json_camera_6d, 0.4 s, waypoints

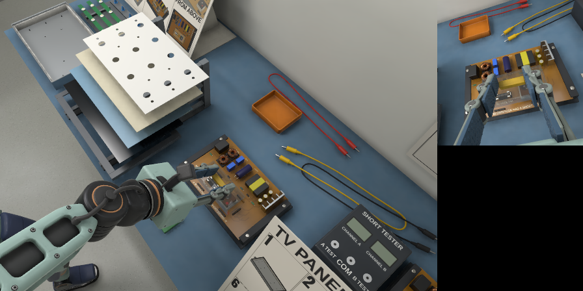R -3 73 699, 60 -7 80, 62 67 -40, 43. Base. Camera 754, 0 -52 -85
{"arm": {"position": [-0.003, 0.073, 0.699], "rotation": [0.507, -0.736, -0.449, 0.619, 0.673, -0.405], "gripper": 0.043}, "base": [0.000, 0.000, 0.000]}

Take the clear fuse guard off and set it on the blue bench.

{"arm": {"position": [-0.024, 0.146, 0.659], "rotation": [0.506, -0.736, -0.450, 0.621, 0.673, -0.402], "gripper": 0.031}, "base": [0.000, 0.000, 0.000]}
